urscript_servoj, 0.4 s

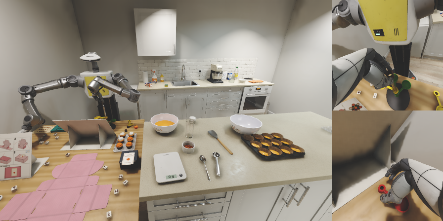R joints 51 75 -88 102 22 -56 147, 661 -487 70, 35 17 -92, 44 -90 0, 58, tips 13 14 134, 25 88 135, 6 88 136, -11 43 71. L joints 63 41 -40 132 130 -97 -24, 329 84 305, -23 27 -93, 76 65 0, 18, tips 16 -33 134, 25 -68 135, 6 -65 135, -11 -47 60. Torso joints 773. Base. Camera 1690 535 779, -90 12 -41, 14 99 -1
servoj([0.8869, 1.3131, -1.5337, 1.7771, 0.3868, -0.9849, 2.5623]) # right
rq_move(112) # right
set_thumb([0.013, 0.014, 0.134]) # right
set_index([0.025, 0.088, 0.135]) # right
set_middle([0.006, 0.088, 0.136]) # right
set_ring([-0.011, 0.043, 0.071]) # right
servoj([1.0931, 0.7146, -0.6981, 2.2968, 2.2767, -1.6945, -0.4172]) # left
rq_move(212) # left
set_thumb([0.016, -0.033, 0.134]) # left
set_index([0.025, -0.068, 0.135]) # left
set_middle([0.006, -0.065, 0.135]) # left
set_ring([-0.011, -0.047, 0.060]) # left
set_torso([0.773])
set_base([0.000, 0.000, 0.0000])

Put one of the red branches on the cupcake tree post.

servoj([0.8520, 1.2290, -1.5370, 1.6487, 0.3521, -0.9324, 2.5756]) # right
rq_move(188) # right
set_thumb([0.015, 0.030, 0.134]) # right
set_index([0.025, 0.070, 0.136]) # right
set_middle([0.006, 0.070, 0.136]) # right
servoj([1.0327, 0.7318, -0.6843, 2.3566, 2.1772, -1.6634, -0.4767]) # left
rq_move(248) # left
set_thumb([0.013, -0.047, 0.130]) # left
set_index([0.025, -0.060, 0.133]) # left
set_middle([0.006, -0.060, 0.132]) # left
set_torso([0.771])
set_base([0.000, 0.000, 0.0002])
